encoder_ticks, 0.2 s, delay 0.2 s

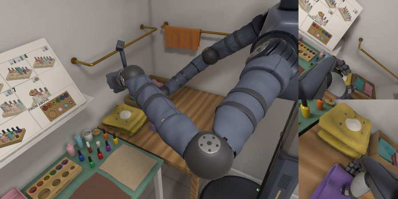R joints 54 1 -93 47 40 -56 75, 563 6 28, -26 4 -96, 95 -16 -26, 44, tips 15 17 125, 21 76 126, 4 77 125, -13 77 121, -28 79 109. L joints 41 74 -39 114 82 -37 89, 562 245 473, 24 -90 -37, -89 -36 29, 31, tips 15 -24 124, 21 -69 125, 4 -70 125, -13 -70 121, -28 -72 109. Torso joints 888. Base. Camera 99 824 858, 43 -70 -58, -88 -47 -8
2657,2056,985,2579,2504,1413,2904,44,15,17,125,21,76,126,4,77,125,-13,77,121,-28,79,109,2519,2889,1609,3345,2977,1632,3062,31,15,-24,124,21,-69,125,4,-70,125,-13,-70,121,-28,-72,109,888,0,0,2048

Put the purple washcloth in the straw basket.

2649,2046,985,2556,2501,1427,2901,44,15,17,125,21,76,126,4,77,125,-13,77,122,-28,79,109,2519,2889,1609,3345,2977,1632,3062,31,15,-23,124,21,-69,125,4,-70,125,-13,-70,122,-28,-72,109,888,0,0,2048
